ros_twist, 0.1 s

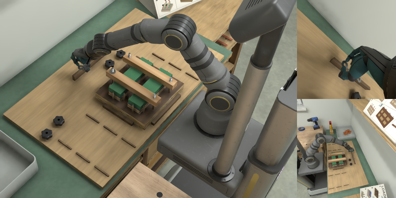R 591 106 74, 0 0 -100, 100 -8 1, 10, tips 15 23 91, 15 54 92, 5 37 56. Base. Camera -244 928 1326, 34 -53 -78, -80 -59 6

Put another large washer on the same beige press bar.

twist: {linear: {x: -0.156, y: -0.012, z: 0.114}, angular: {x: -0.01, y: -0.01, z: -0.71}}
gripper: {position: 0.006}
thumb: {thumb_x: 0.000, thumb_y: 0.000, thumb_z: 0.000}
index: {index_x: 0.000, index_y: 0.000, index_z: 0.000}
middle: {middle_x: 0.000, middle_y: 0.000, middle_z: 0.000}
cmd_vel: {linear: {x: 0.000, y: 0.000}, angular: {z: 0.00}}
